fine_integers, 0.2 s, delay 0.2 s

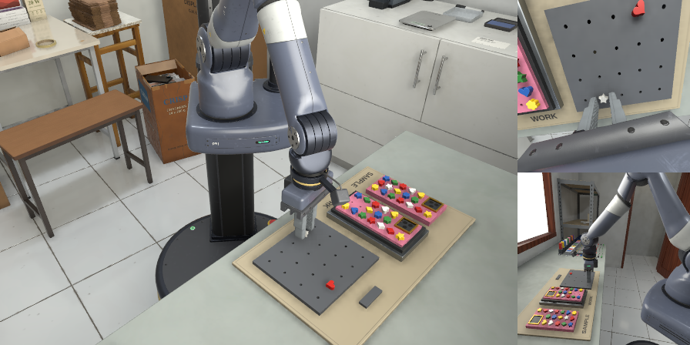R 477 146 856, 0 0 -100, 73 -68 0, 22. Base. Camera 1116 5 1470, -80 6 -59, 8 100 -1
47661,14642,85610,28789,12558,-42,2200,0,0,0

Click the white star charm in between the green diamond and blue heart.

47667,14701,85402,28734,12530,50,900,3,1,2
